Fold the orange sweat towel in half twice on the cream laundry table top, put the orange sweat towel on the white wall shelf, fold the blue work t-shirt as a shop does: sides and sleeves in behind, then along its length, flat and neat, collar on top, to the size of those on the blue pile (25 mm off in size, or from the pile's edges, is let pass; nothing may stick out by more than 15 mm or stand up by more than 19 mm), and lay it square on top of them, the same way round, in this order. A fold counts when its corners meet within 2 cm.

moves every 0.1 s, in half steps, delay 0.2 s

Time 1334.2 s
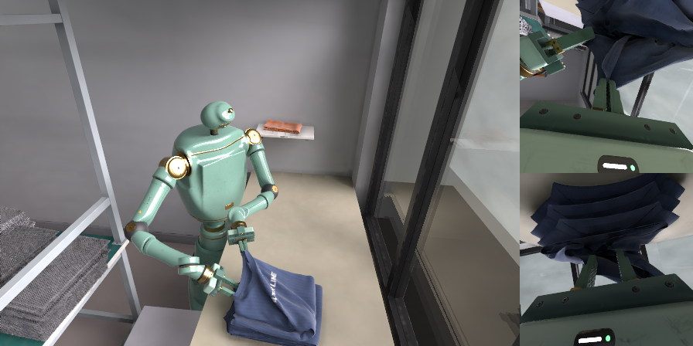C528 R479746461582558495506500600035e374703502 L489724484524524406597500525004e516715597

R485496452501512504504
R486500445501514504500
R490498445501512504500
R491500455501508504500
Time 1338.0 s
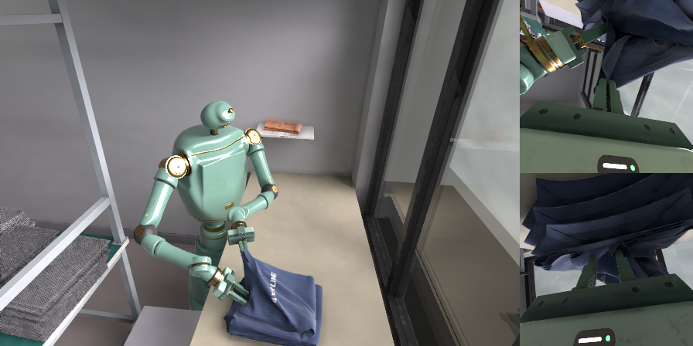C528 R490753458577562485519500598022e385709501 L489723484524524406597500525004e516715596

hold
hold
hold
R500498500500500500490
hold
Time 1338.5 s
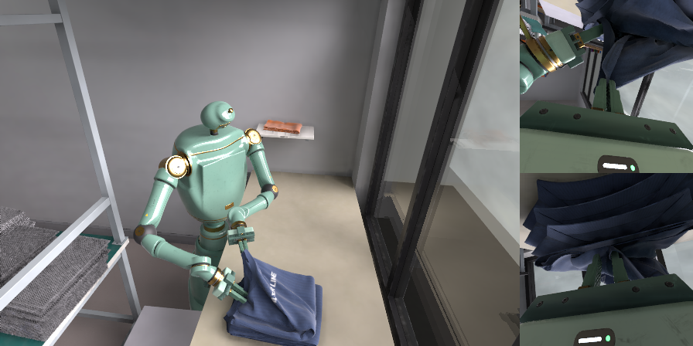C528 R490753458577562485519500598019e385709501 L489723484524524406597500525004e516715596

R500498502500500500497
hold
R500500502500500500505
R500500500500500500495
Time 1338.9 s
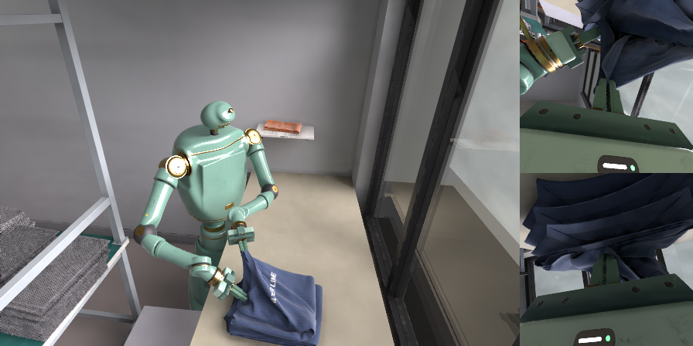C528 R490753458577562485519500598003e385708501 L489723484524524406597500525004e516715596

hold
hold
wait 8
R498490500
R498480500 L498500500
